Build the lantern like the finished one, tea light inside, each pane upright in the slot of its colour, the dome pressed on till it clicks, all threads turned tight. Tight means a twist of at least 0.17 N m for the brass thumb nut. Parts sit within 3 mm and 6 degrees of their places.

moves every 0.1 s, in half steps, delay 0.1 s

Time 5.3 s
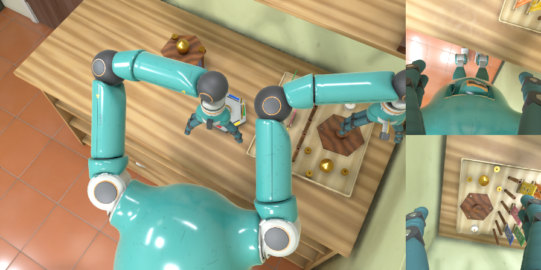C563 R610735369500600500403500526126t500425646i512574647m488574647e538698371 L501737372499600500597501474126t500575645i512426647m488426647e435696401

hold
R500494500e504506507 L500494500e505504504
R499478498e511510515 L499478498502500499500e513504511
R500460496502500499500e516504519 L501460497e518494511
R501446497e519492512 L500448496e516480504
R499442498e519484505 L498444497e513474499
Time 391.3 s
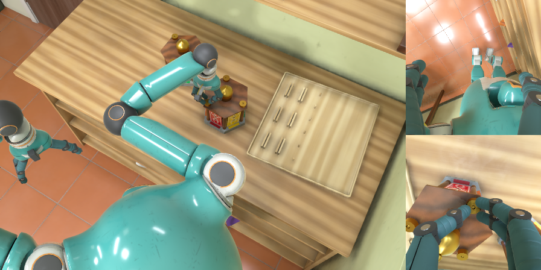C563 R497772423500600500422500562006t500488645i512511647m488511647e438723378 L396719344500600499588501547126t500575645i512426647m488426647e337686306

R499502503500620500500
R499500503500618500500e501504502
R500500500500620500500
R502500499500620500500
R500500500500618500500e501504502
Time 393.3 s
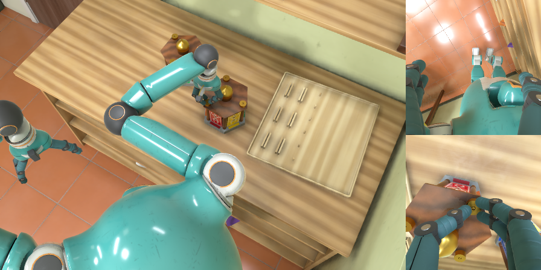C563 R497773424500600500400500508005t500489645i512511647m488512647e438723378 L396719344500600499588501547126t500575645i512426647m488426647e337686305

R502502499500380500500t500498501m500498500
R502502499500380500500e499492498
R501502502500380500500
R499502503500382500500m500499499
R501502502500380500500e496490498
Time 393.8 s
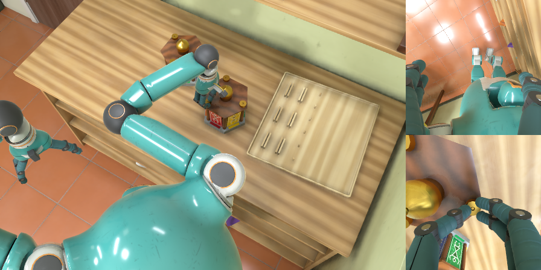C563 R497773423500600500459500409006t500488646i512511647m488511647e438721378 L396719344500600499588501547126t500575645i512426647m488426647e337686305

R501502502500380500500
R499502503500380500500
R498502501500380500500e498492497
R498502501500380500500t500498501m500498499
R498502501500380500500e501486497
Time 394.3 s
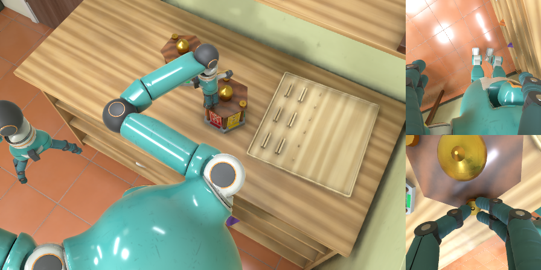C563 R497773424500600500555500416006t500488646i512511647m488511647e438718378 L396719344500600499588501547126t500575645i512426647m488426647e337686306

R498502501500380500500m500499500
R498502501500382500500
R498502501500382500500t500498500
R499502498500388500500e498486497
R499502498500428500500
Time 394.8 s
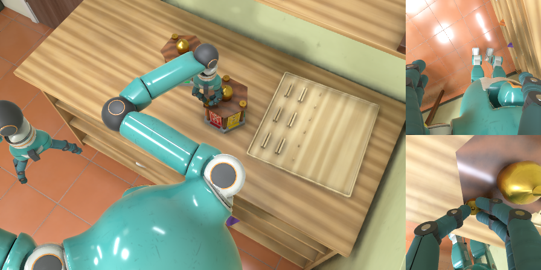C563 R497773424500600501599500511006t500488645i512511647m488511647e438715377 L396719344500600499588501547126t500575645i512426647m488426647e337686305

R500500500500474500500
hold
hold
R498498501
R498494501500508500500
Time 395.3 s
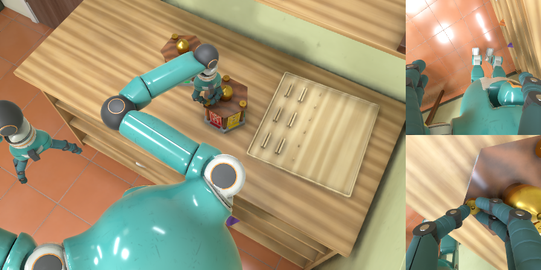C563 R497773424500600500595500531007t500487645i512511647m488511647e438714377 L396719344500600499588501547126t500575645i512426647m488426647e337686306

R500494500500550500500t500500501
R500498500500594500500t500501500
R502500499500614500500
R502500499500618500500m500501500e501510502
R500500500500620500500
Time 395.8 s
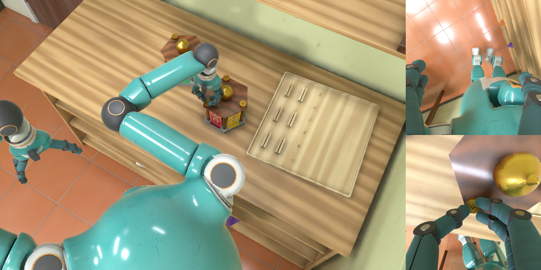C563 R497772424500600500583500444006t500487646i512511647m488511647e438717377 L396719344500600499588501547126t500575645i512426647m488426647e337686305

R500500500500620500500t500501500
R500502500500620500500
R500500500500620500500e497506499
R499500498500618500500
R501500497500618500500
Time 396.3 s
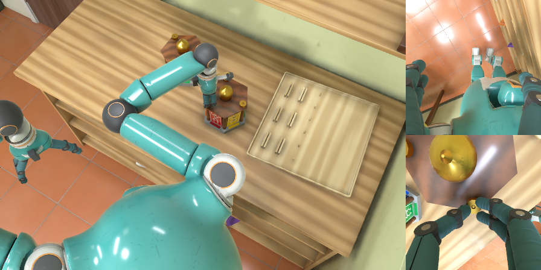C563 R497773424500600500498500400006t500488646i512511647m488512647e438719377 L396719344500600499588501547126t500575645i512426647m488426647e337686306

R500500500500620500500
R500502500500620500500e501506502
R500502500500618500500
R500500500501620502500
R500500500501620502500
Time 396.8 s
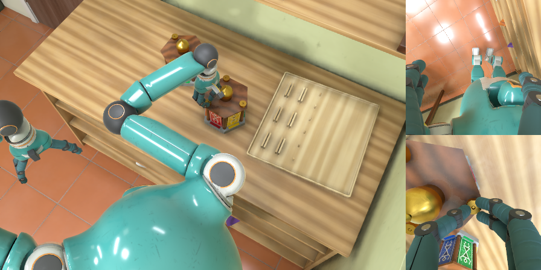C563 R497773424500600501405500468006t500488646i512511647m488512647e438722378 L396719344500600499588501547126t500575645i512426647m488426647e337686306

R499500498500620500500e500504500
R497500499500620500500
R498500501500620500500
R500500500498620501500
R501500502500620500500e501504502
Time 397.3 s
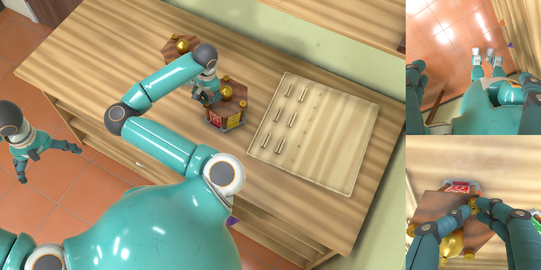C563 R497773423500600500430500571006t500488646i512511647m488512647e438725378 L396719344500600499588501547126t500575645i512426647m488426647e337686306

R501500502500620500500
R498500501500618500500
R500500500500618500500
R500500500500620500500e500502500
R501500502500620500500
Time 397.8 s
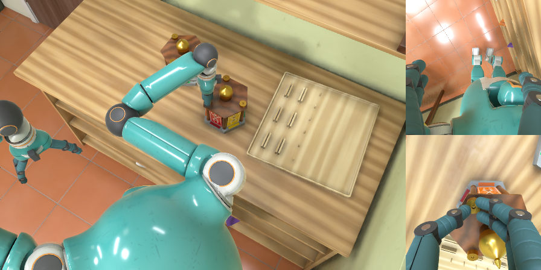C563 R497773424500600500533500595006t500488646i512511647m488512647e438726378 L396719344500600499588501547126t500575645i512426647m488426647e337686306

R501500502500612500500
R500506500500572500500
R500510500500518500500
R500508500500454500500
R499504498500406500500e498494497
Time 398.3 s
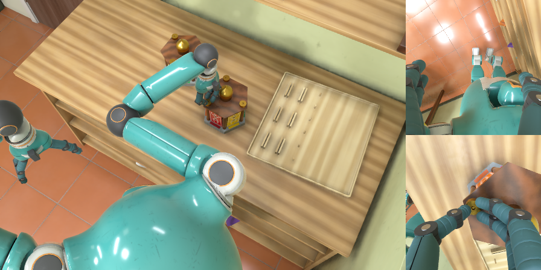C563 R497773424500600500549500587006t500488645i512511647m488512647e438728379 L396719344500600499588501547126t500575645i512426647m488426647e337686306

R501504497500384500500m500499500
R502504499500380500500t500499500
R500504500500378500500e499494498
R500504500500378500500
R502504499500378500500
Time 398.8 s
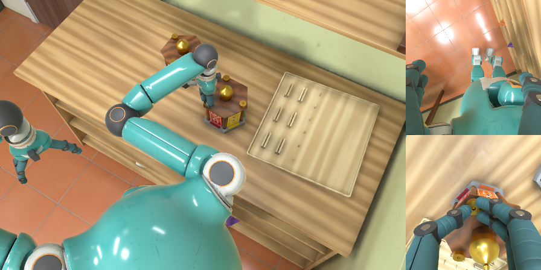C563 R497773424500600500445500583006t500489645i512511647m488512647e438726378 L396719344500600499588501547126t500575645i512426647m488426647e337686306

R502504499500378500500t500498501m500498499e499494498
R500504500500378500500
R500502500500378500500
R502504499500378500500e499494498
R502504499500378500500m500498499
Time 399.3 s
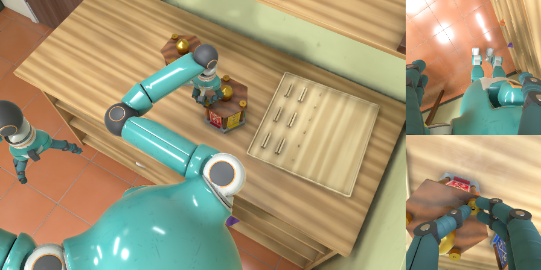C563 R497773424500600500400500499006t500488645i512511647m488512647e438724378 L396719344500600499588501547126t500575645i512426647m488426647e337686305

R502504499500378500500m500497499
R502504499500378500500e500492500
R502504499500380500500
R500504500499380498500
R501504502499378498500t500498501e500492500
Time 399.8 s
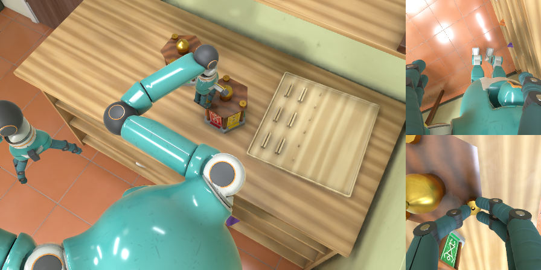C563 R497773424500600501467501406006t500488645i512511647m488511647e438723378 L396719344500600499588501547126t500575645i512426647m488426647e337686305

R501504502498378501500
R501502502498380501500t500498502
R501504502500378500500m500497499
R500504500500376500500e499488498
R500504500500376500500
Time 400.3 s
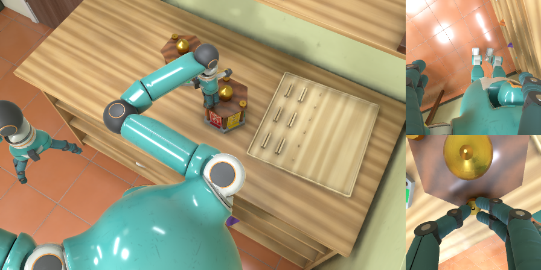C563 R497773424500600501570501429006t500488646i512511647m488511647e438720378 L396719344500600499588501547126t500575645i512426647m488426647e337686306

R498504501500378500500
R498504501499380498500
R498504501499378498500e501490497
R498504501500386500500t500498500
R499504498500428500500
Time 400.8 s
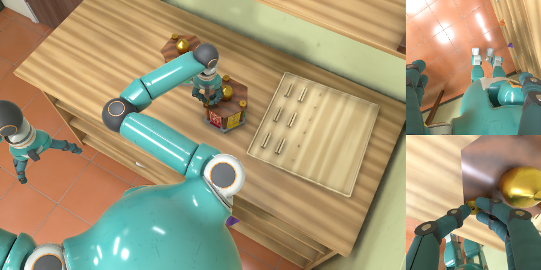C563 R497773424500600501598500518006t500488646i512511647m488511647e438717378 L396719344500600499588501547126t500575645i512426647m488426647e337686305

R499504498499472498500
hold
hold
R500498500
R500494500500508500500t500499501
R498494501500548500500
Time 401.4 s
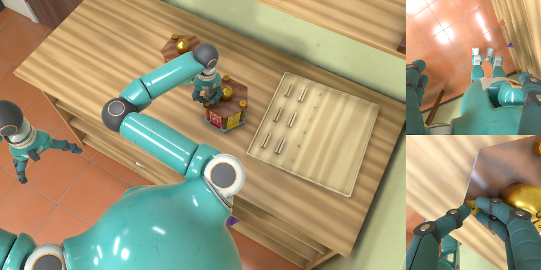C563 R497773424500600500596500528007t500486646i512511647m488510646e438717377 L396719344500600499588501547126t500575645i512426647m488426647e337686305

R500498500500592500500t500501500m500499500
R502500499500614500500m500501500e501506502
R502500499500620500500t500501499m500502501
R500500500500620500500
R500502500500618500500
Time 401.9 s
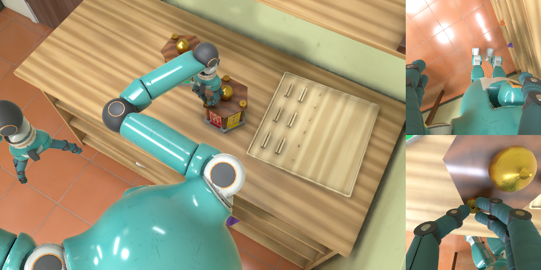C563 R497772424500600500582500443006t500487646i512511647m488510646e438719378 L396719344500600499588501547126t500575645i512426647m488426647e337686305

R500500500500618500500e498506501
R499500498500620500500
R499500498500620500500
R500500500500618500500
R500500500500618500500e500504500
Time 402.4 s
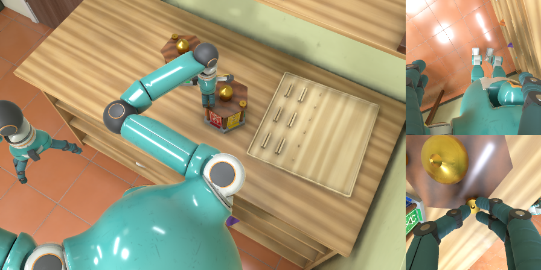C563 R497772424500600500474500403006t500488645i512511647m488511647e438722378 L396719344500600499588501547126t500575645i512426647m488426647e337686306

R500500500500618500500
R500500500500618500500
R500502500500618500500
R500500500500618500500e499504498
R499500498500620500500
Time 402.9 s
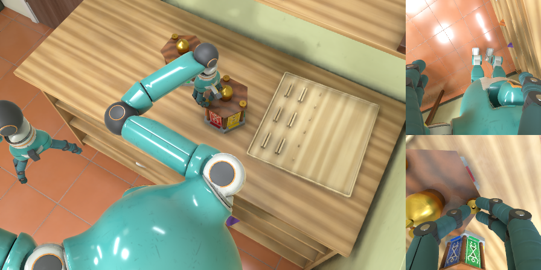C563 R497772424500600500405500469006t500488645i512511647m488511647e438724378 L396719344500600499588501547126t500575645i512426647m488426647e337686305

R499500498500620500500
R500502500500620500500
R499500503500618500500e501504502
R498500501500620500500
R498500501500620500500
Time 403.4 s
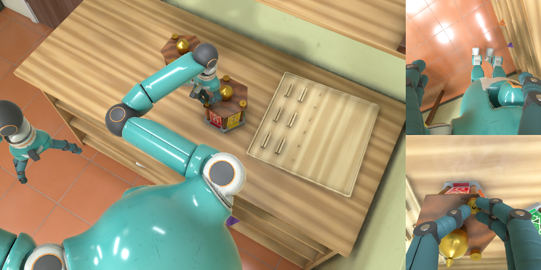C563 R497772424500600500430500571006t500488645i512511647m488511647e438726378 L396719344500600499588501547126t500575645i512426647m488426647e337686305

R500500500500618500500e500488500
R501500502500618500500e499474498
R501500502500618500500
R500500500500620500500
R500502500500612500500e498504501
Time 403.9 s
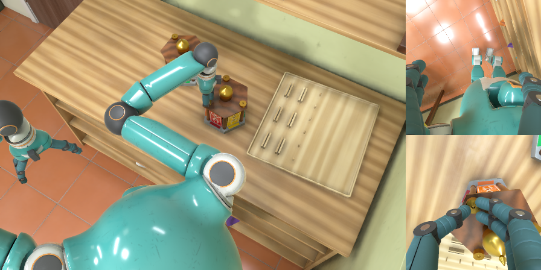C563 R497772424500600500532500595006t500488645i512511647m488511647e438724378 L396719344500600499588501547126t500575645i512426647m488426647e337686305

R500504500500570500500
R500508500500518500500
R502506499500454500500
R501506497500406500500m500501500
R499506498500384500500e498496497
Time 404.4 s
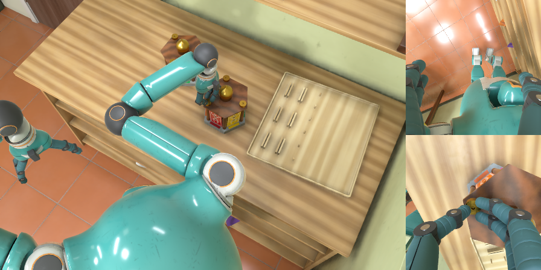C563 R497773424500600500540500592005t500488645i512511647m488509646e438725378 L396719344500600499588501547126t500575645i512426647m488426647e337686306

R497504499500378500500m500503501
R498504501500378500500m500504502
R500504500498378501500m500505502e500492500
R500502500498378501500m500506503
R498502501500378500500m500507503
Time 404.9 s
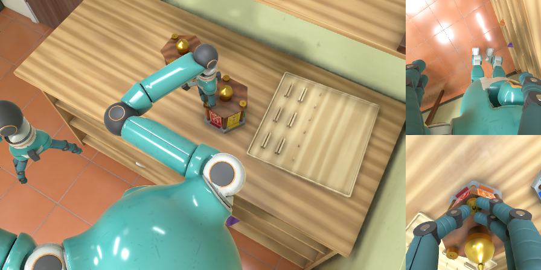C563 R497773424500600500435500576005t500488645i512512647m488508645e438722378 L396719344500600499588501547126t500575645i512426647m488426647e337686305

R500504500500378500500m500507503e499492498
R499502498500380500500m500508503
R499502498500380500500
R500504500500378500500m500509503e499492498
R500504500499378498500m500509503
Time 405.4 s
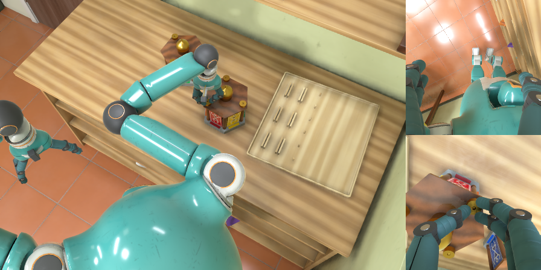C563 R497773424500600501403500476005t500488645i512511647m488509645e438720378 L396719344500600499588501547126t500575645i512426647m488426647e337686306

R499504498499380498500m500509504
R499504498497378499500e500490500
R500504500498378501500m500509504
R502504499500378500500
R502504499500380500500m500510504
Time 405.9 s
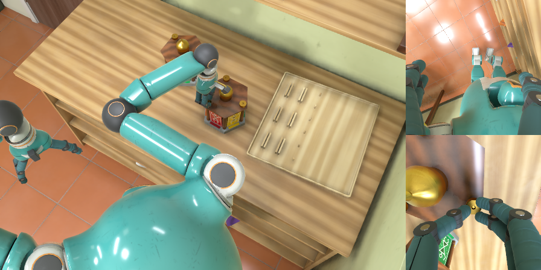C563 R497773424500600501467500405006t500488645i512512647m488510646e438718378 L396719344500600499588501547126t500575645i512426647m488426647e337686306

R499504498499378498500e501490497
R499504498499378498500
R502504499500380500500
R502506499500380500500m500510503e503486501
R502506499500378500500
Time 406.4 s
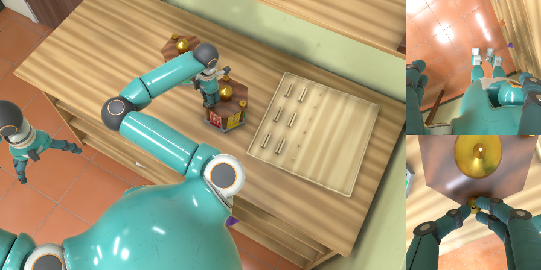C563 R497773424499600500570501429006t500488645i512512647m488510647e438714377 L396719344500600499588501547126t500575645i512426647m488426647e337686305

R500506500500378500500
R501504502501380497500
R501504502502388499500i500498499e501488497
R502506499500428500500
R503506501500472500500
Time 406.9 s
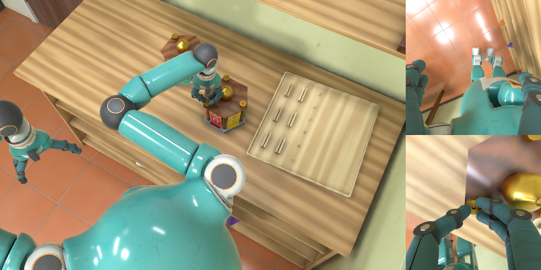C563 R497773424500600500596500528008t500488645i512512647m488516648e439712377 L396719344500600499588501547126t500575645i512426647m488426647e337686305

Rm500499500
Ri500499500m500494498
R500500500m500492497
R500496500
R500492500500508500500t500500501
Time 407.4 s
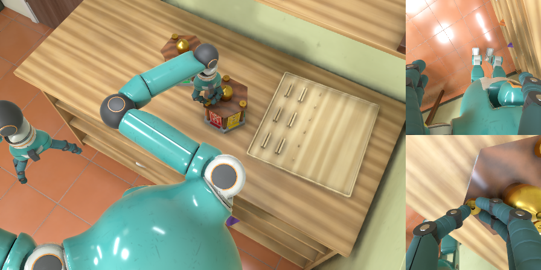C563 R497773424500600500595500531007t500488645i512511647m488513647e439712377 L396719344500600499588501547126t500575645i512426647m488426647e337686305

R500494500500550500500
R500498500500594500500
R500500500500614500500
R500500500500618500500t500500499e498512501
R500500500500618500500
